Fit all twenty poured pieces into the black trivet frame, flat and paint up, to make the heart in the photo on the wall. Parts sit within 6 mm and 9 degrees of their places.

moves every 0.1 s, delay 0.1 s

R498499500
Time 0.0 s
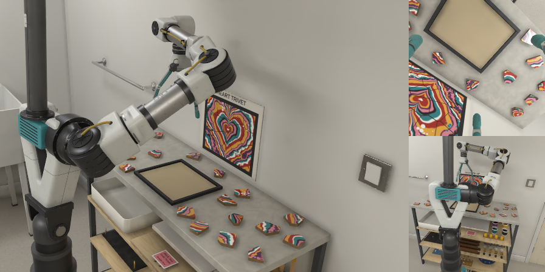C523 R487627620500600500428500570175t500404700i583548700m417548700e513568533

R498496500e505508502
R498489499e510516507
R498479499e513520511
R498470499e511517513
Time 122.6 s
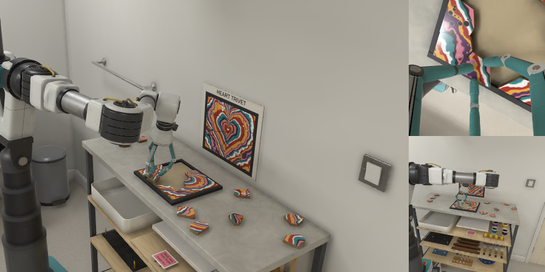C523 R467686604483598514551521417024t500488696i520506699m480507700e454599507

R498506500
R497505500
R496504501
hold
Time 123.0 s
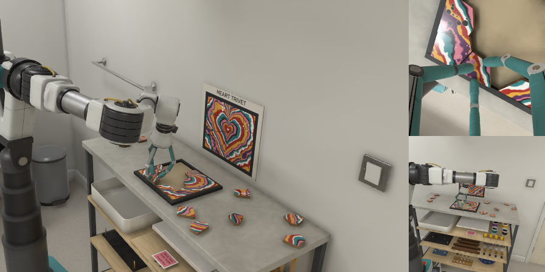C523 R467689604483598514551521417024t500488696i520506699m480507700e454599507

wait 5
R498499501
hold
hold
hold
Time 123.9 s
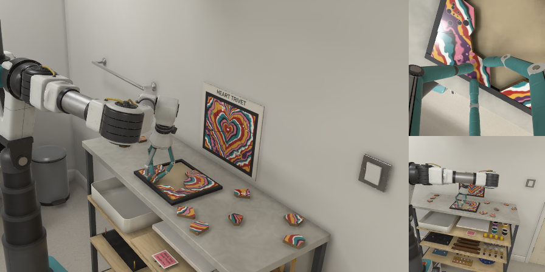C523 R466689604483598514551521417024t500488696i520506699m480506700e455599507

hold
Rt500497501i489499497m511499497
Rt500488502i498504499m502504499
R498499500t500481503i506509500m494509500
Rt500484502i509510500m492509500
R498499500i509508501m491507500
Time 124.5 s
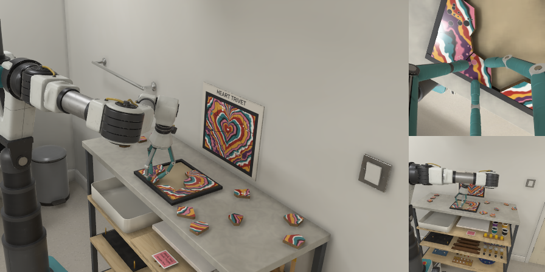C523 R466689605483598515551521417035t500475699i521510699m479511699e455599507

Rt500497500i504503500m496503500
Ri501500500
hold
R499498500
R499496500
R500493498500498499500
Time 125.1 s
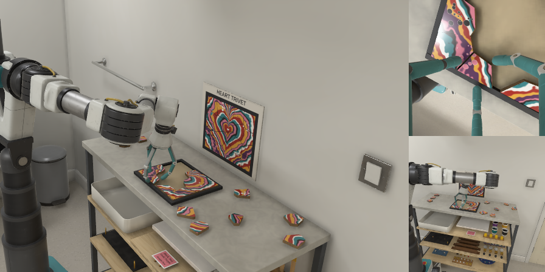C523 R466689605483598514551521417054t500467699i529517699m471517699e455599507

R502489495501494499500
R514488489502483496500
R529490483503469493500
R550493481503456491500
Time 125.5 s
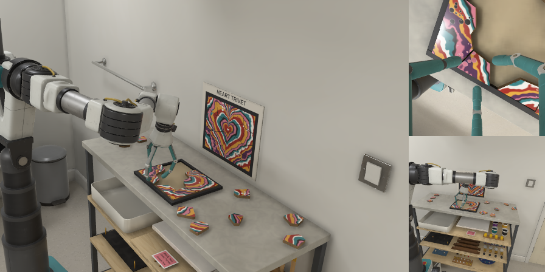C523 R467687603484598514557521420054t500467699i529517699m471517699e454599506

R568496483503447489500
R581498486503441489500
R588499488502439489500
R591498490502437489500e523502531
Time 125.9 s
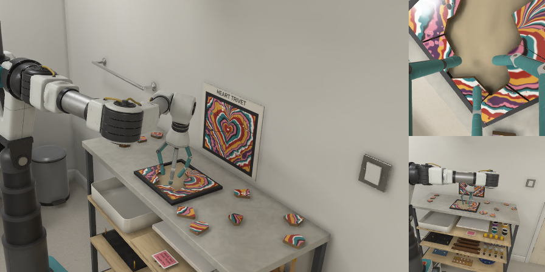C523 R490686597488599510593515468055t500467699i529517699m471517699e457599510

R591498490501437489500e525500536
R592498490500437490500
R591498490499437490500
R588498490498439491500
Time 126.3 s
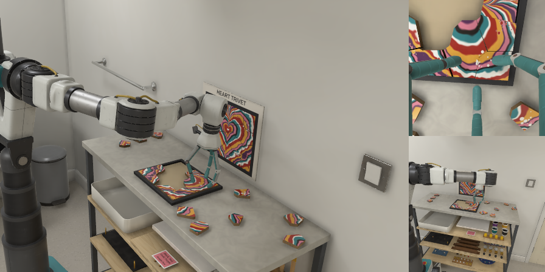C523 R520686593493600505594505534055t500467699i529517699m471517699e465599522

R582498491498443492500
R565498493498454494500
R544498495498468496500
R524498497498481497500
